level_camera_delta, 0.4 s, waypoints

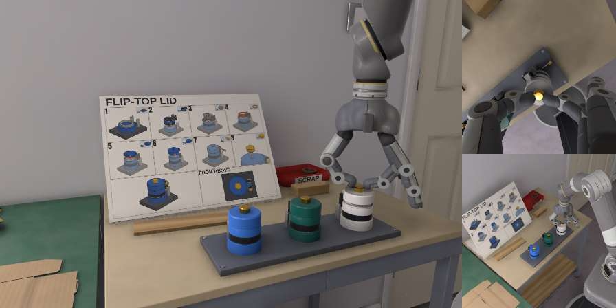R 258 207 613, -1 100 3, 94 1 -34, 12, tips 0 -19 158, 30 102 174, 0 16 160, -30 96 176. Base. Camera 303, 0 22 97, 100 0 0

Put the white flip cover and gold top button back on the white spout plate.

R500506501500500500488t500508495i500506495m500487493r500500500 B500500500
